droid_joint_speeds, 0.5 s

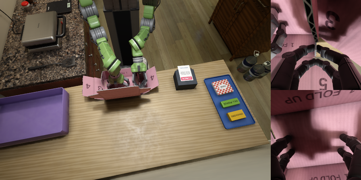R joints -21 9 45 56 125 141 58, 532 -25 17, 1 0 -100, 3 100 0, 105, tips 18 -61 147, 18 61 147, -18 60 147, -18 -60 146. L joints -17 -22 44 97 140 86 83, 569 115 76, 74 3 -67, -5 100 0, 0, tips 17 5 145, 18 -7 146, -18 -4 145, -18 5 145. Torso joints 707. Base. Camera 987 109 897, -43 -3 -90, 3 100 -4

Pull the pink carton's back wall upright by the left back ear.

[0.00, 0.00, 0.00, 0.00, 0.00, 0.00, 0.00, 0.28, 0.000, 0.000, 0.000, 0.000, 0.000, 0.000, 0.000, 0.000, 0.000, 0.000, -0.002, -0.002, -0.01, -0.05, -0.03, 0.04, 0.01, -0.07, 0.05, 1.00, 0.000, 0.001, 0.002, 0.000, 0.000, 0.000, 0.000, 0.000, 0.000, 0.000, 0.000, 0.000, 0.000, 0.000, 0.000, 0.000]
